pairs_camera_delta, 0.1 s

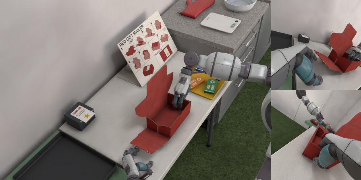R 247 81 1772, -4 83 55, -55 44 -71, 3, tips 19 47 152, 27 70 155, 6 70 154. L 34 321 1537, 51 -8 85, 75 53 -40, 68, tips 22 -13 153, 30 -101 154, 6 -101 154. Base. Camera 1338, -8 -72 -69

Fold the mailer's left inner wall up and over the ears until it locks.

R: position x=-1 y=+4 z=+0 rotation rx=+5.7 ry=+2.0 rz=-2.7 grip=-3 thumb thumb_x=+6 thumb_y=+32 thumb_z=-14 index index_x=+2 index_y=-26 index_z=-12 middle middle_x=+0 middle_y=-11 middle_z=-6 | L: position x=+10 y=-11 z=+14 rotation rx=+0.0 ry=-0.1 rz=+0.0 grip=-2 thumb thumb_x=+0 thumb_y=-2 thumb_z=+0 index index_x=+0 index_y=-1 index_z=+1 middle middle_x=+0 middle_y=+0 middle_z=+1 | base forward=+0 left=+0 turn_left=+0.0
